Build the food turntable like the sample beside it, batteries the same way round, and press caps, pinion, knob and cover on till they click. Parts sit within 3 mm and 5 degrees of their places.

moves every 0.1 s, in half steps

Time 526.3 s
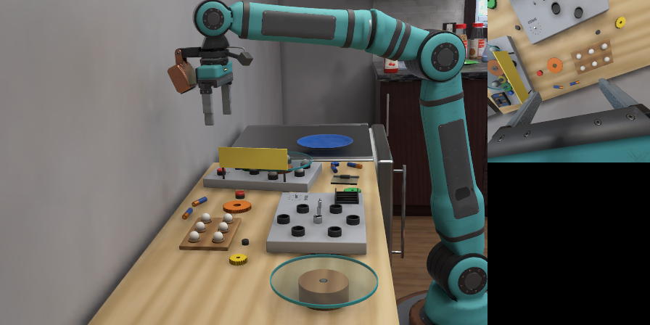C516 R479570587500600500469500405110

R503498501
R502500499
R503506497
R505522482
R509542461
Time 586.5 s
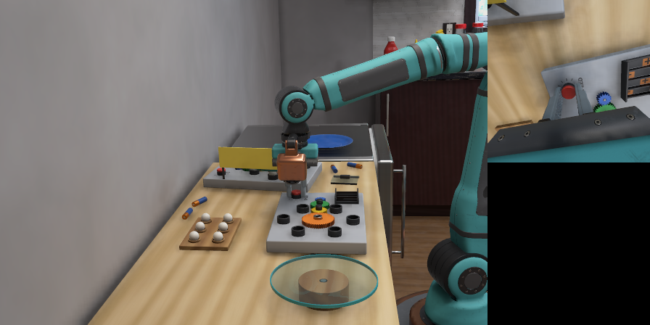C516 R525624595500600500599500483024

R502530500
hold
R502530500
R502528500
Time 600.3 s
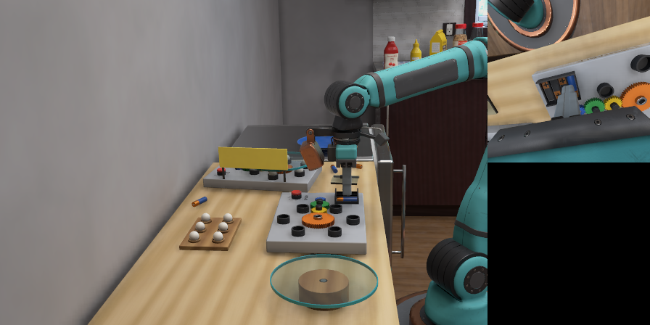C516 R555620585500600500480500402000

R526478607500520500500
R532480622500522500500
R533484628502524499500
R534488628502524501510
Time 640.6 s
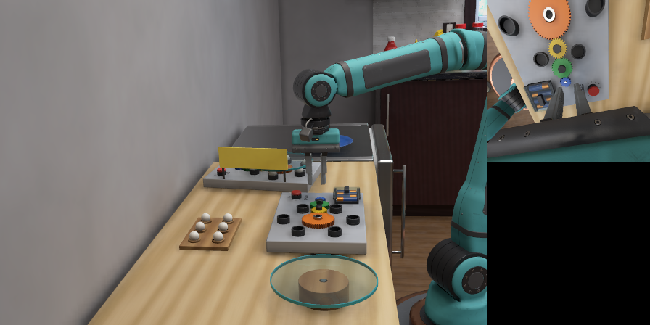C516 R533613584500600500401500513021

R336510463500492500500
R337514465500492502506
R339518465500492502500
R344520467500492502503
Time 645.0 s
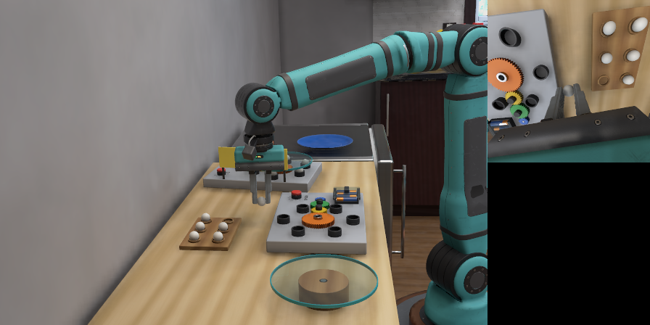C516 R505616565499600500400499504019

R662496449
R664500449
R662502449
R656504451
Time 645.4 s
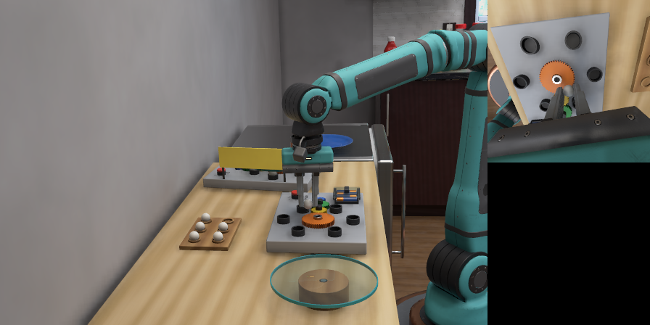C516 R531617557499600500400499504019

R638506456
R617506465
R585504474
R559504481
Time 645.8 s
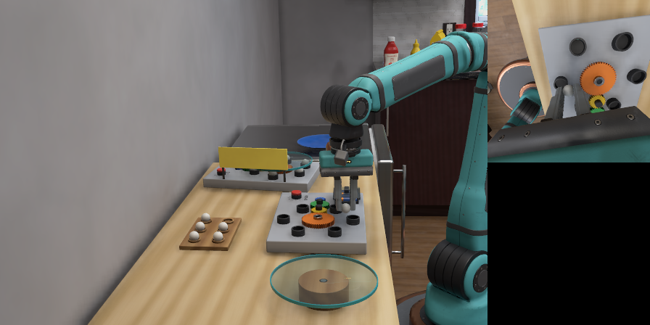C516 R550618551499600500400499504019

R532500489
hold
hold
hold
R502504500
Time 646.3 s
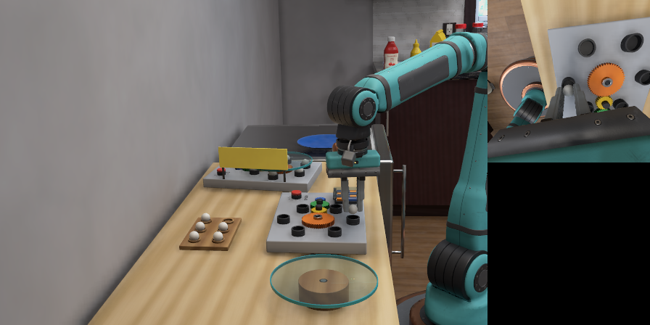C516 R552618550500600500400500504019

R502510500
R502516500
R502516500
R502514500
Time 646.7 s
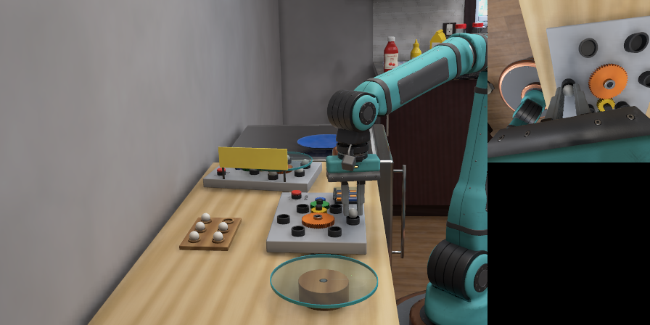C516 R552621550500600500400500504019

hold
R502504500
R502500500500500500510
R502500500500500500509
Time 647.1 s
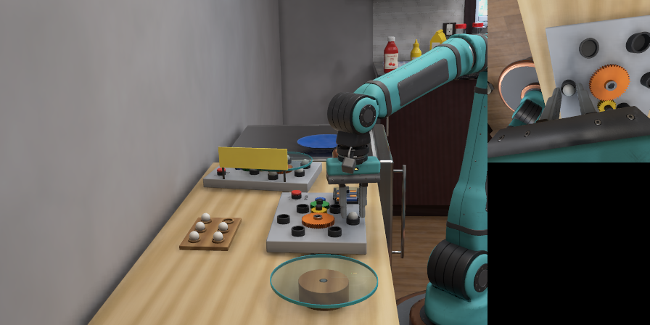C516 R552622550500600500400500504029

R502498500
R502490500
R500482500
R492468502
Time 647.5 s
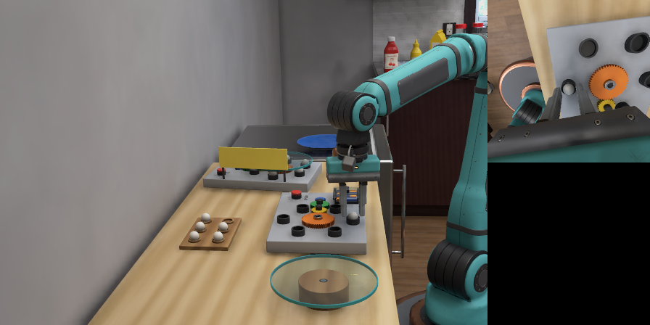C516 R552620550500600500400500504028

R478462505
R452462508
R424472509
R390484513
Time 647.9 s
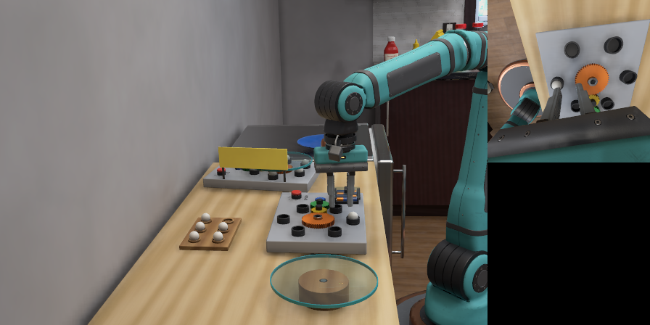C516 R544615551500600500400500504028

R365496518
R345504521
R337508523502500502503
R333510523
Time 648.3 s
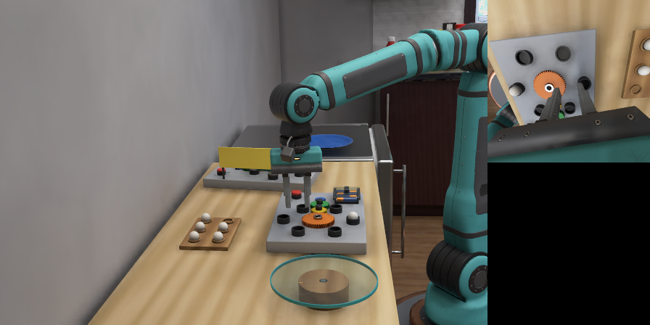C516 R518615554501600500400501504031

R335510523
R339512523500500502500
R347512522
R367512520
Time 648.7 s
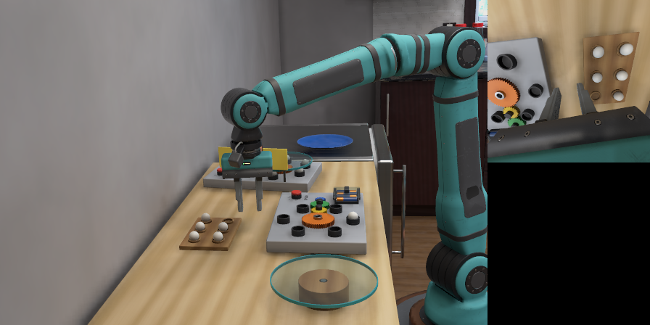C516 R495618557501600500400501504031

R393510516
R428506511
R456502508
hold
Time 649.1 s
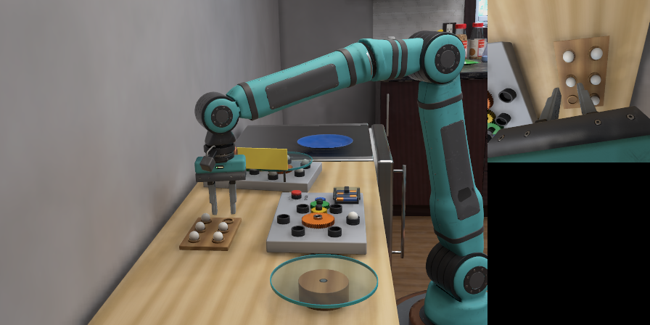C516 R479619560500600500400500504031

hold
R500498500
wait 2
R502510502
R502522502
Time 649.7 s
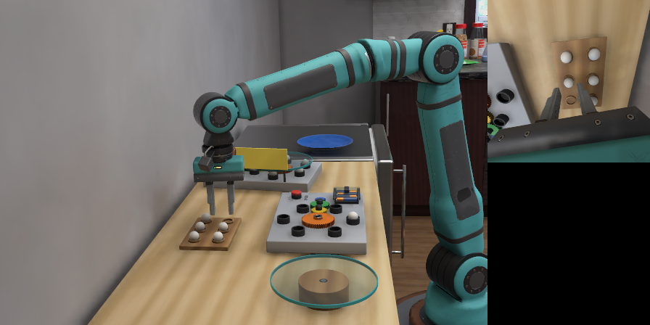C516 R479619559500600500400500504031

R502534502
R502540500
R502536500
R502528500
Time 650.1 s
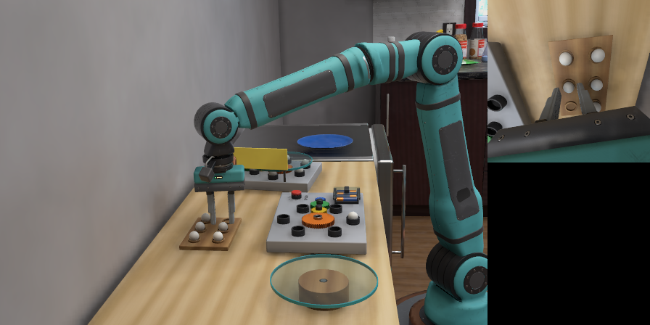C516 R479625559500600500400500504031

R502514502
R502506502500500500469
hold
hold
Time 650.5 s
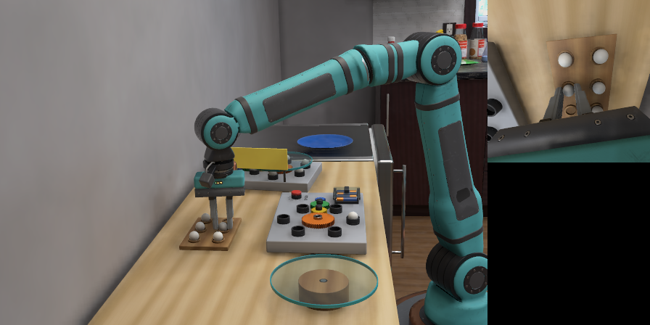C516 R479628559500600500400500504020

hold
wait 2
R504484500
R508466502
R522442503
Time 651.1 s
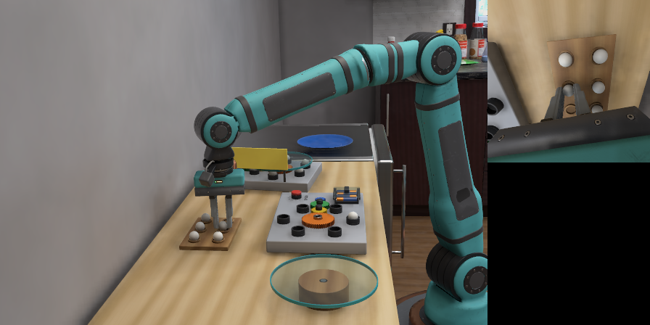C516 R479628559500600500400500504019

R540428506
R570432509
R601448514
R631470518
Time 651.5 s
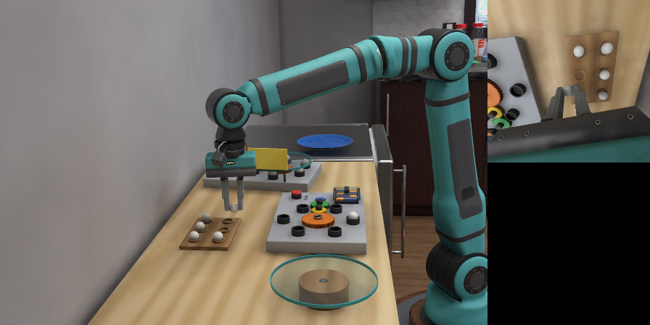C516 R488617561500600500400500504019

R653486522
R665494521
R669498523
R667498523
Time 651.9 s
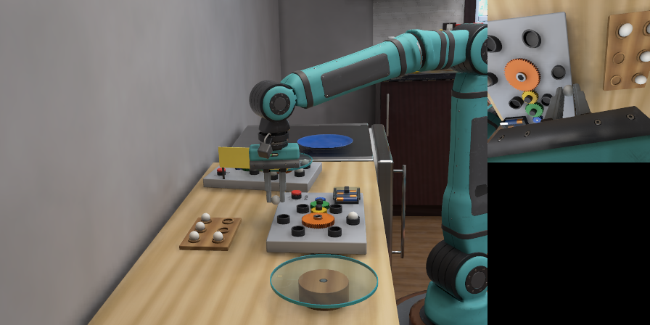C516 R514615564499600500400499504019

R661498523
R645502520
R621506515
R589514512
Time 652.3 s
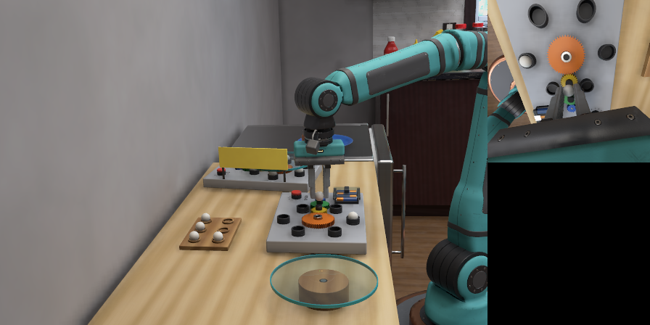C516 R538616567499600500400499504019

R558516508
R532512505
R516506501
hold
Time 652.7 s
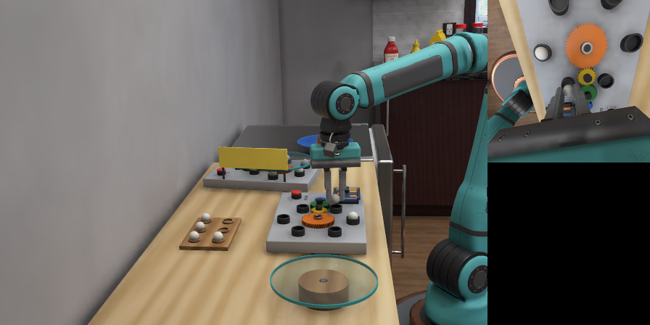C516 R545618568500600500400500504019

hold
hold
R502504500
R502510500
R502516500
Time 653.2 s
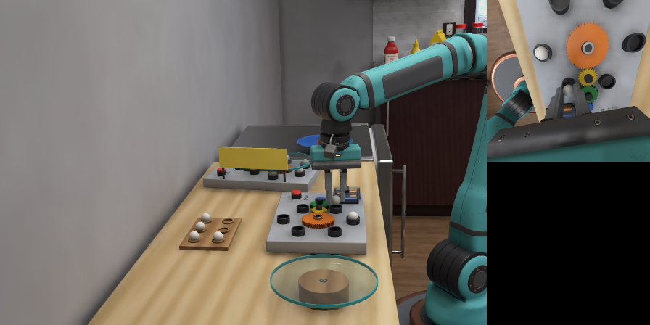C516 R546619568500600500400500504019

R502516500
R502514500
hold
R500504500
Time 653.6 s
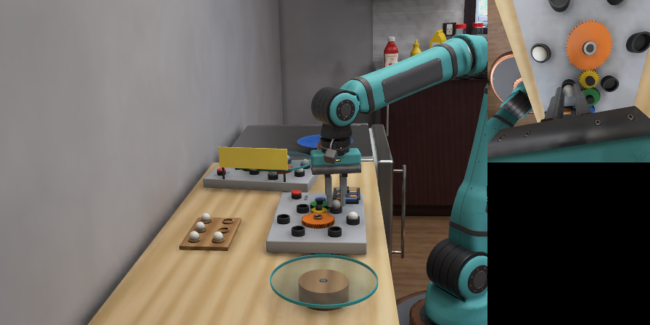C516 R546622568500600500400500504019

R500500500500500500510
R502500500500500500509
R502498500
hold
R502496500
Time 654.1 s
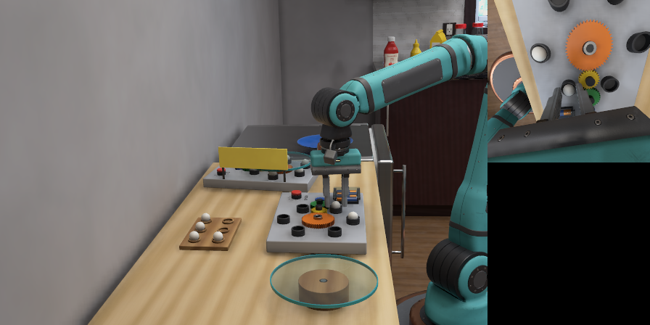C516 R545622568500600500400500504028

R502490500
R500482498
R488470495
R474462491
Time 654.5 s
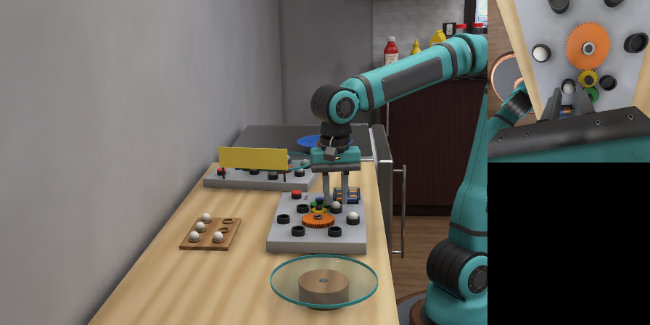C516 R545620568500600500400500504028

R445464482
R419472473
R388484463
R364496456
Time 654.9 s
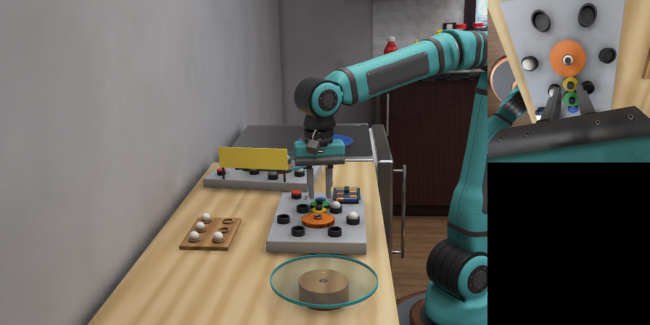C516 R533615564500600500400500504028

R350504450
R344508449500500502503
R342510449
R342510448
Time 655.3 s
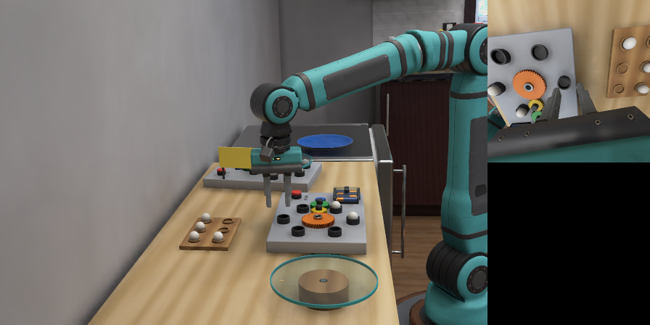C516 R511616557500600500400500504031

R350512452
R362512456
R386510465
R413508474
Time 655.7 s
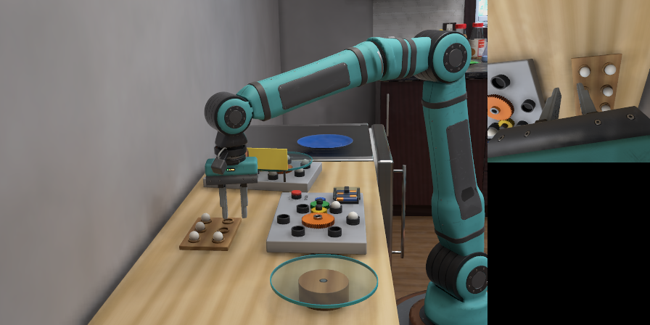C516 R484618548500600501400500504031

R445506482
R472502491
R490500496
hold
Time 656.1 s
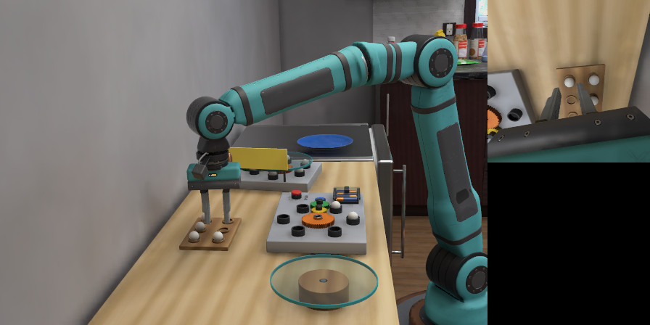C516 R477619546500600500400500504031

hold
hold
R502510502
R502522502
R502534502
